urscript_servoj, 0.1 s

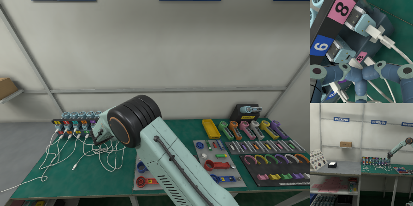R joints -24 42 91 -78 38 -70, 634 133 100, 59 -36 -72, -68 24 -69, 0, tips 0 -6 131, 8 4 132, -8 4 132. Torso joints 266. Base. Camera 50 169 731, 71 -38 -59, -47 -88 0
servoj([-0.4115, 0.7374, 1.5810, -1.3673, 0.6705, -1.2186])
rq_move(254)
set_thumb([0.000, -0.006, 0.131])
set_index([0.008, 0.004, 0.132])
set_middle([-0.008, 0.004, 0.132])
set_torso([0.266])
set_base([0.000, 0.000, 0.0000])

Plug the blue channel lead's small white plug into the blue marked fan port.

servoj([-0.4112, 0.7468, 1.5671, -1.3630, 0.6685, -1.2101])
rq_move(255)
set_thumb([0.000, -0.002, 0.128])
set_index([-0.001, 0.000, 0.125])
set_middle([0.001, -0.001, 0.125])
set_base([0.000, 0.000, -0.0005])
